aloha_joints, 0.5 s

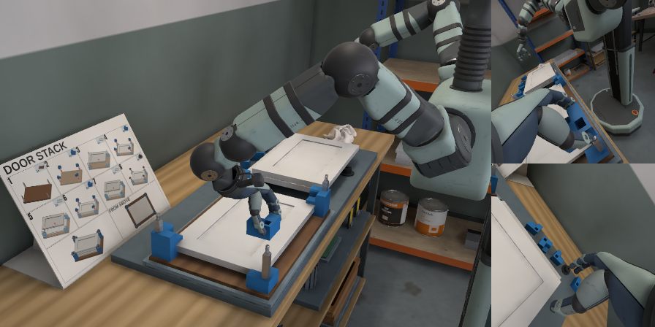R joints 161 41 -4 107 15 -11 -45, 515 -376 221, 1 0 -100, 99 11 1, 62, tips 12 2 105, 20 77 105, 5 77 105, -8 34 55. L joints 147 39 -19 90 -10 -82 -104, 354 388 193, -41 0 -91, 0 100 0, 46, tips 12 -9 104, 20 -68 106, 5 -68 105, -8 -36 47. Torso joints 704. Base. Camera 20 1209 716, 39 -83 -41, -90 -44 3
[2.562, 0.673, -0.329, 1.579, -0.175, -1.436, -1.822, 0.58, 0.012, -0.009, 0.104, 0.020, -0.068, 0.106, 0.005, -0.068, 0.105, -0.008, -0.036, 0.047, 2.816, 0.715, -0.077, 1.874, 0.257, -0.189, -0.781, 0.77, 0.012, 0.002, 0.105, 0.020, 0.077, 0.105, 0.005, 0.077, 0.105, -0.008, 0.034, 0.055, 0.704, 0.000, 0.000, 0.000]

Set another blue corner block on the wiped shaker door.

[2.565, 0.681, -0.349, 1.597, -0.188, -1.408, -1.844, 0.40, 0.014, -0.033, 0.100, 0.019, -0.056, 0.104, 0.005, -0.056, 0.102, -0.008, -0.035, 0.047, 2.816, 0.714, -0.077, 1.875, 0.257, -0.189, -0.781, 0.77, 0.012, 0.002, 0.105, 0.020, 0.077, 0.105, 0.005, 0.077, 0.105, -0.009, 0.034, 0.055, 0.704, 0.000, 0.000, 0.000]
